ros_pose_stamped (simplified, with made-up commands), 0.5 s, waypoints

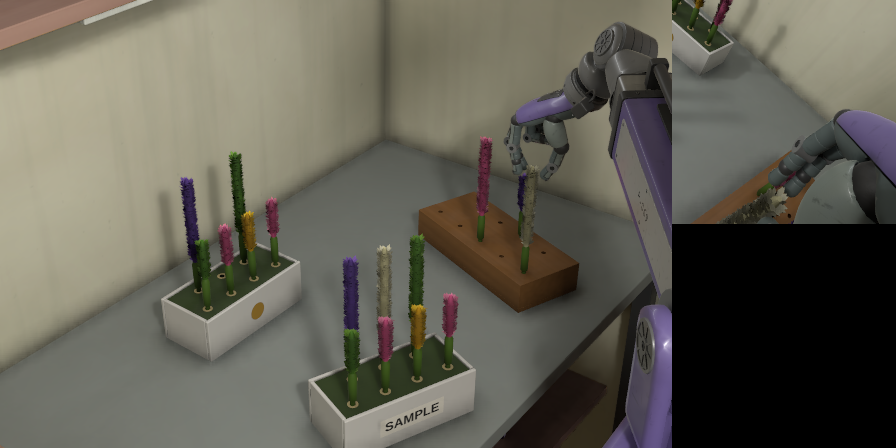R 463 -380 239, 0 1 -100, 100 0 0, 25, tips 15 28 121, 24 68 123, 6 69 122, -9 32 78, -18 33 70. Camera -139 899 986, 52 -68 -52, -80 -59 -2
pose: {position: {x: 0.4635, y: -0.3804, z: 0.2387}, orientation: {x: -0.708, y: -0.706, z: -0.001, w: 0.003}}
gripper: {position: 0.0252}
thumb: {thumb_x: 0.0151, thumb_y: 0.0284, thumb_z: 0.1213}
index: {index_x: 0.0238, index_y: 0.0684, index_z: 0.1227}
middle: {middle_x: 0.0065, middle_y: 0.0687, middle_z: 0.1225}
ring: {ring_x: -0.0088, ring_y: 0.0316, ring_z: 0.0783}
little: {little_x: -0.0182, little_y: 0.0325, little_z: 0.0703}

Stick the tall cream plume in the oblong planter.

pose: {position: {x: 0.4629, y: -0.3805, z: 0.2248}, orientation: {x: -0.708, y: -0.706, z: -0.001, w: 0.002}}
gripper: {position: 0.0139}
thumb: {thumb_x: 0.0150, thumb_y: 0.0325, thumb_z: 0.1218}
index: {index_x: 0.0238, index_y: 0.0621, index_z: 0.1230}
middle: {middle_x: 0.0065, middle_y: 0.0626, middle_z: 0.1228}
ring: {ring_x: -0.0085, ring_y: 0.0307, ring_z: 0.0774}
little: {little_x: -0.0179, little_y: 0.0322, little_z: 0.0707}
